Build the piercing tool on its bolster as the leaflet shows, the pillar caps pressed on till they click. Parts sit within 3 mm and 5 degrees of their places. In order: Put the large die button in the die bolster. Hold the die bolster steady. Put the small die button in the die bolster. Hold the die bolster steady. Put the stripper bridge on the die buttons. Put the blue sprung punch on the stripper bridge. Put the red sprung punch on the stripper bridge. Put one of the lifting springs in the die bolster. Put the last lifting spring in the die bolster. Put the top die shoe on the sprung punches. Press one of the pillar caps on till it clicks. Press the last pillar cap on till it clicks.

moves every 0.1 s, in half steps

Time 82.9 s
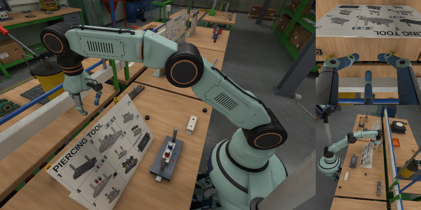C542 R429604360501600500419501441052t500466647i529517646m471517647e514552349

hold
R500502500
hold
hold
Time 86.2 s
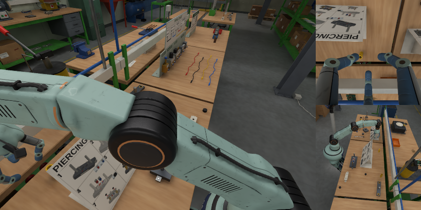C542 R406605301500600500420500440052t500466647i530517647m471517647e491553291

hold
R493506507501504501500
R488516519502508504500
R477540533500512506500
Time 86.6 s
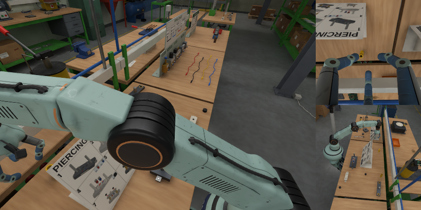C542 R404607304498600501417499444052t500466647i530517647m471517647e491554292

R467560544500518508500
R462570549502520510500
R463568548502520513500
R463570548502520513500
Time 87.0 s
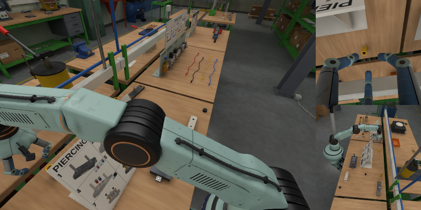C542 R396623314491600502410493457052t500466647i530517647m471517647e487561297

R463572548500520511500
R466576545499518510500
R470580538500516508500
R478584529500512508500
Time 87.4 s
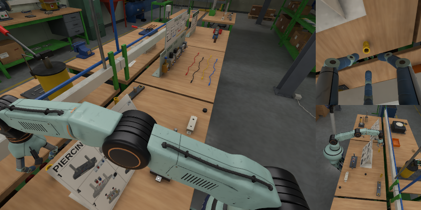C542 R389640323486599503406487469052t500466647i530517647m471517647e483573301

R485584519502508507500
R492566512
R496546504
R499524501
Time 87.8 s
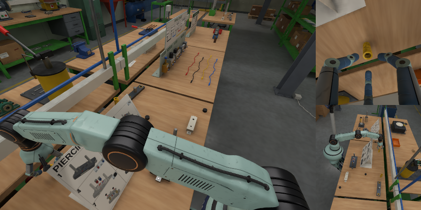C542 R387653325484599504405486471052t500466647i530517647m471517647e481579303

R500510500
hold
hold
hold
R499516499t500501500i499500500m501499500
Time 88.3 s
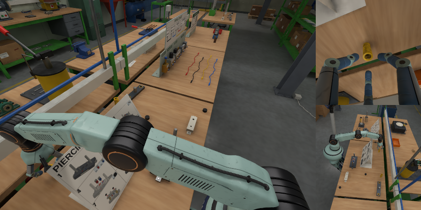C542 R387653325483598505405485471052t500466647i530517647m471517647e481579303

R499534499m500499500
R499540499t500504499i494497499m505497499
R500534500t500503500i497498500m502499500
R500522500t500505499i494496498m506497498
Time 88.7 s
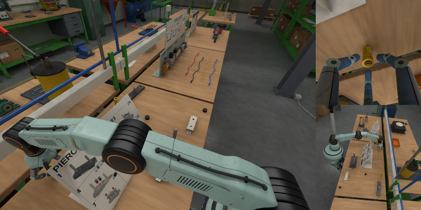C542 R387661325483599505405485471045t500469646i526515646m473515646e480582303

Rt500500501i499499500m501500500
R500502500i501501501m499501501
Rt500498500i503502501
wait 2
Rt500505500i495497500m505497500
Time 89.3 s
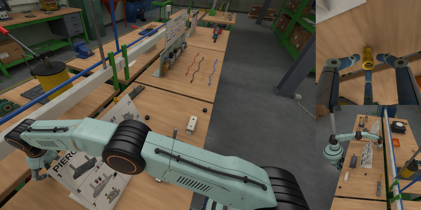C542 R387662325483598505405485471046t500469646i527515647m474515647e480583303

Rt500504500i495497500
Rt500504500m505497500
Rt500504500i495497500m505497500
Rt500504500i495497500m505497500
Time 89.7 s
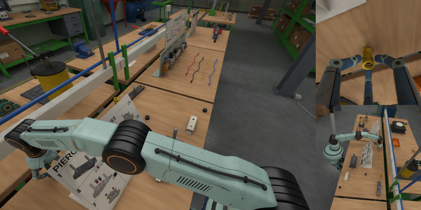C542 R387662325483598505405485471033t500474646i521512647m479512647e480583303

Rt500504500i495497500m505497500
Rt500504501i495497500m505497500
Rt500502500i499500499m500500499
Rt500504498i493496496m508496496
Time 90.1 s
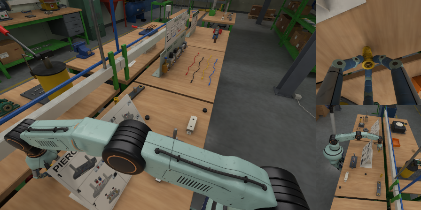C542 R387662325483598505405485471027t500478647i518511647m481511647e480583303

Rt500509496i487492493m514492493
Rt500512494i483490491m518489490
Rm517490491
hold
hold
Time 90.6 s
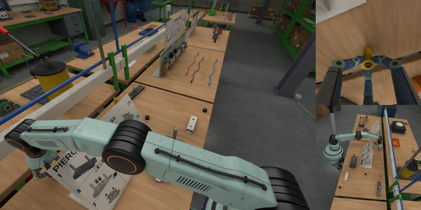C542 R387662325483598505405485471024t500479646i517509646m483509646e480583303

R500478500
R500452500
R501426499
R503408500
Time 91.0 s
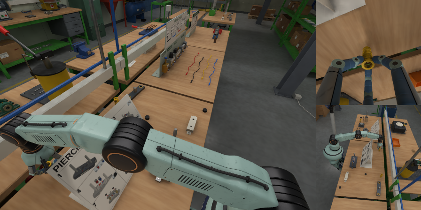C542 R387653325483598505405485471024t500479646i517509646m483509646e481579303

R503396500
R503396500
R508396497
R518400495
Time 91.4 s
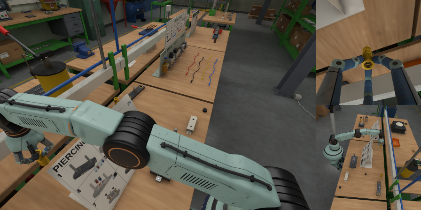C542 R388630325483598505405485471024t500479646i517509646m483509646e483574302

R529400492
R539404490
R549408488
R556414487
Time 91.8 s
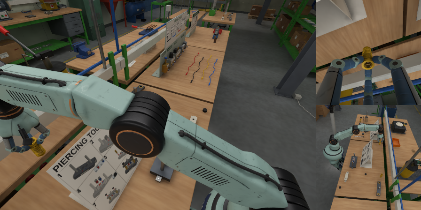C542 R395609323483598505405485471024t500479646i517509646m483509646e491556300

R563416485
R569422488
R576432492499498499500
R585446497499494499500
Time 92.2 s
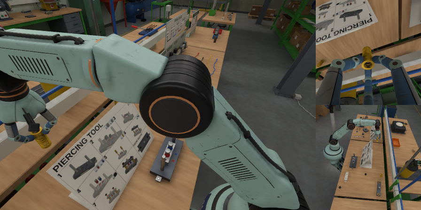C542 R411593320483598504406485471024t500479646i517509646m483509646e506537297

R595464504500492497500
R602478508500492497500
R601488509500490497500
R601496512501490496500
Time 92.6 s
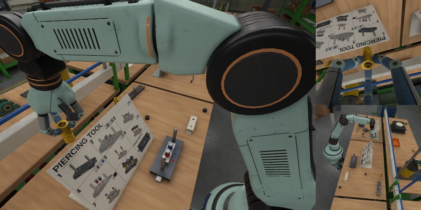C542 R432587322483598503408485464024t500479646i517509646m483509646e526522295

R601500512500490494500
R602500514498488496500
R602498514500488497500
R604498512501490496500
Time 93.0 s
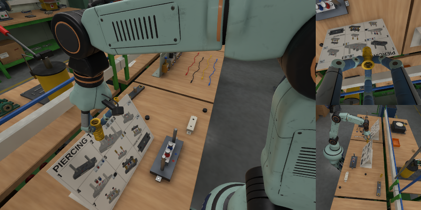C542 R455587325484599502411486457024t500479646i517509646m483509646e545514291

R604498512501490496500
R602500514500490497500
R601500512500490497500
R602500514501488496500
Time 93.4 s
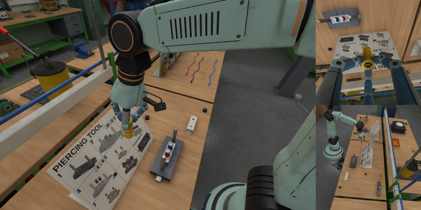C542 R478587327485599501415487450024t500479646i517509646m483509646e561511284

R601502512501488496500
R600508514500490494500
R591530514500492494500
R575556510500492497500t500512495i484492492m516491492
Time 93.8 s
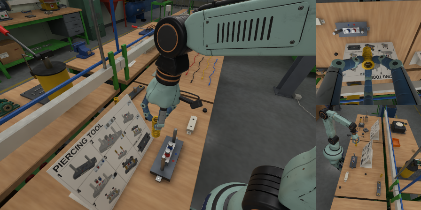C542 R499590330486599500419489443024t500479646i517509646m483509646e572511275

R550578508
R526592505501498499500
R509600503501498499500
R501596501
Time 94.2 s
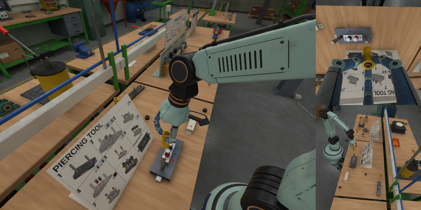C542 R506610331487599499420489441024t500479646i517509646m483509646e569510275

R500576500
R500552500
R500526500
R500508500
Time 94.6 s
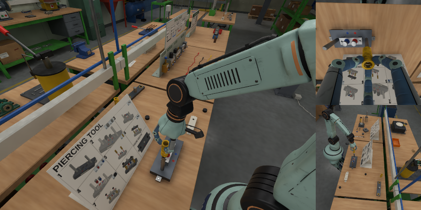C542 R506623331487599499420489441024t500479646i517509646m483509646e564510280

hold
R500500500
hold
hold
R500506500499500499500
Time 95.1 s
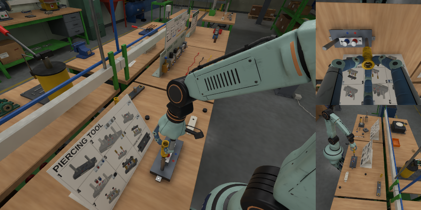C542 R506623331487599499420489441024t500479646i517509646m483509646e564510281

R497514500
R497518500
R499516499
R499510499
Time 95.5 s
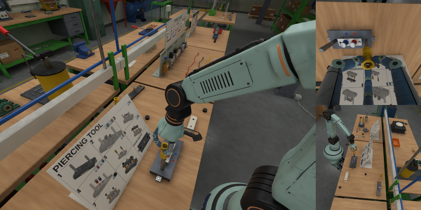C542 R506627331488599499420489441024t500479646i517509646m483509646e562511283

R500506500
R500506500
R500506500
R500510500
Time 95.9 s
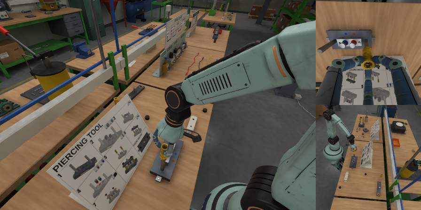C542 R506628331488599499420489441024t500479646i517509646m483509646e561511284

R500516500
R500526500
R500534500
R500542500
